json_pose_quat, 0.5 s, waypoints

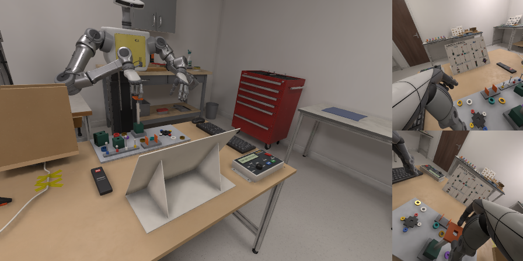R 563 -133 250, 0 3 -100, 100 0 0, 24, tips 15 22 123, 17 75 124, 7 49 68, -11 47 61. L 599 91 251, 0 -41 -91, -100 0 0, 104, tips 9 10 133, 25 -112 135, 7 -113 135, -11 -113 131. Base. Camera 1585 -525 557, -70 58 -42, 60 80 10
{"right": {"position": [0.563, -0.133, 0.250], "rotation": [0.011, -0.708, -0.706, -0.009], "gripper": 0.024, "thumb": [0.015, 0.022, 0.123], "index": [0.017, 0.075, 0.124], "middle": [0.007, 0.049, 0.068], "ring": [-0.011, 0.047, 0.061]}, "left": {"position": [0.599, 0.091, 0.251], "rotation": [0.150, 0.691, -0.692, 0.148], "gripper": 0.104, "thumb": [0.009, 0.010, 0.133], "index": [0.025, -0.112, 0.135], "middle": [0.007, -0.113, 0.135], "ring": [-0.011, -0.113, 0.131]}, "base": [0.000, 0.000, 0.000]}

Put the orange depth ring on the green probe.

{"right": {"position": [0.561, -0.134, 0.251], "rotation": [0.064, -0.710, -0.699, -0.062], "gripper": 0.008, "thumb": [0.016, 0.032, 0.120], "index": [0.019, 0.064, 0.121]}, "left": {"rotation": [0.149, 0.691, -0.692, 0.148]}}
